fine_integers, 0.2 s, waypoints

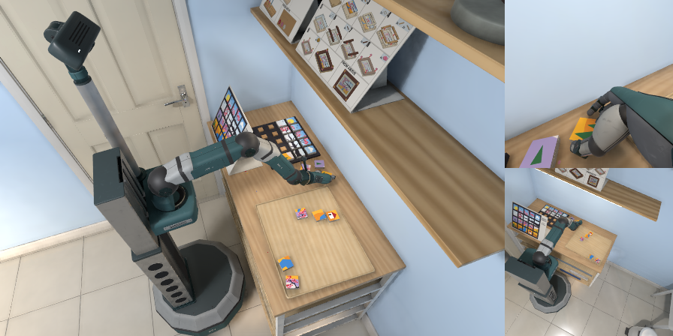R 806 16 24, 59 53 -62, 67 -74 0, 37, tips 15 11 124, 15 82 125, 7 43 73. Base. Camera 178 -784 1227, 19 62 -76, 93 -35 -6
80639,1553,2410,-24002,-9258,-11726,3689,1513,1093,12442,1513,8223,12521,657,4340,7278,0,0,0

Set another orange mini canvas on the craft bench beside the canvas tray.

80639,1553,5410,-23969,-9318,-11759,3686,1454,1112,12443,1518,8157,12523,658,4349,7340,10,-1,-3
